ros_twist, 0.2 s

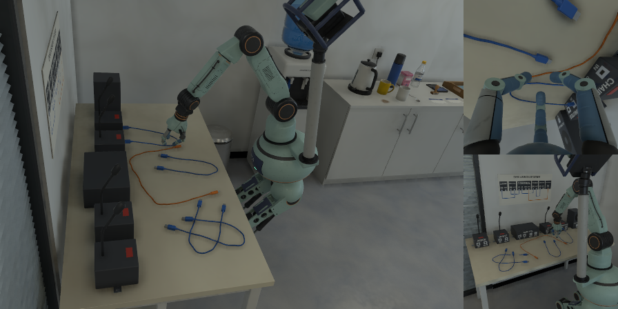R 470 -48 839, 23 -23 -95, 87 -40 30, 36, tips 0 -26 147, 22 13 147, -23 13 147. Base. Camera 824 1492 1821, -34 -77 -54, -94 31 14

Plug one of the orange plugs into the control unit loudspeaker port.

twist: {linear: {x: -0.086, y: 0.219, z: -0.001}, angular: {x: 0.10, y: 0.22, z: -0.60}}
gripper: {position: 0.036}
thumb: {thumb_x: 0.000, thumb_y: 0.000, thumb_z: 0.000}
index: {index_x: 0.000, index_y: 0.000, index_z: 0.000}
middle: {middle_x: 0.000, middle_y: 0.000, middle_z: 0.000}
cmd_vel: {linear: {x: 0.000, y: 0.000}, angular: {z: 0.00}}
